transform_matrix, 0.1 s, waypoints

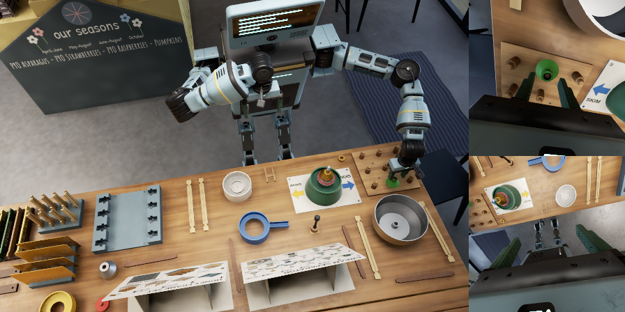R 357 -78 495, 0 0 -100, 0 -100 0, 110. L 493 482 76, -1 0 -100, 1 -100 0, 46. Base. Camera 1189 -226 1469, -56 2 -83, 15 98 -8
right matrix: 1.000 0.000 0.001 0.357 0.000 -1.000 0.003 -0.078 0.001 -0.003 -1.000 0.495; gripper: 0.110
left matrix: 1.000 0.008 -0.006 0.493 0.008 -1.000 -0.003 0.482 -0.006 0.002 -1.000 0.076; gripper: 0.046
base: 0.000 0.000 0.000

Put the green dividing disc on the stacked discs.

right matrix: 1.000 0.000 0.001 0.357 0.000 -1.000 0.000 -0.078 0.001 0.000 -1.000 0.494
left matrix: 1.000 0.008 -0.005 0.491 0.008 -1.000 -0.002 0.481 -0.005 0.002 -1.000 0.052
